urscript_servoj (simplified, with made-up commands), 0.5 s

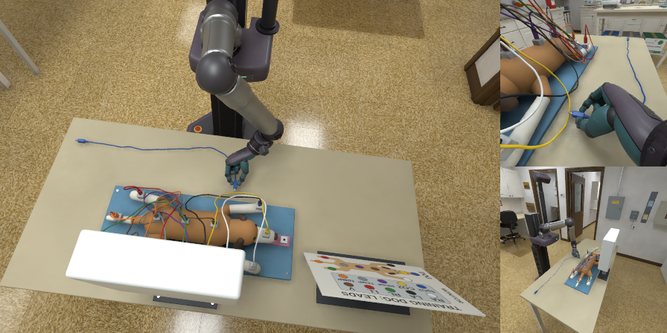R joints -8 71 33 112 72 -80 40, 476 111 28, 61 3 -79, 6 -100 0, 2, tips 16 34 123, 16 59 124, 7 44 64, -10 41 57, -22 42 51. Torso joints 755. Base. Camera 920 159 1079, -44 0 -90, -12 99 5
servoj([-0.1374, 1.2413, 0.5725, 1.9518, 1.2617, -1.3923, 0.7065])
rq_move(249)
set_thumb([0.016, 0.034, 0.123])
set_index([0.016, 0.059, 0.124])
set_middle([0.007, 0.044, 0.064])
set_ring([-0.010, 0.041, 0.057])
set_little([-0.022, 0.042, 0.051])
set_torso([0.755])
set_base([0.000, 0.000, 0.0000])

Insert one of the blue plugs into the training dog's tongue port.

servoj([-0.2016, 1.0715, 0.6898, 1.9852, 1.4534, -1.4982, 0.3780])
rq_move(255)
set_thumb([0.017, 0.042, 0.121])
set_index([0.017, 0.050, 0.121])
set_middle([0.007, 0.045, 0.063])
set_ring([-0.011, 0.043, 0.056])
set_base([0.000, 0.000, -0.0001])
